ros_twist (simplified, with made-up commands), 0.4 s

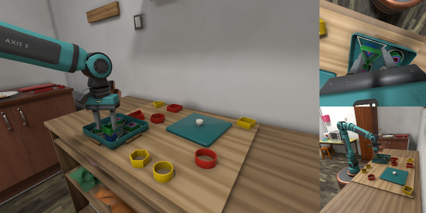R 528 -14 77, 0 -1 -100, -60 80 0, 50. Base. Camera 304 -543 340, 65 68 -34, 71 -70 -5

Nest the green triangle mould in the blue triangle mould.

twist: {linear: {x: 0.000, y: -0.003, z: -0.013}, angular: {x: 0.01, y: -0.01, z: 0.02}}
gripper: {position: 0.046}
cmd_vel: {linear: {x: 0.000, y: 0.000}, angular: {z: 0.000}}
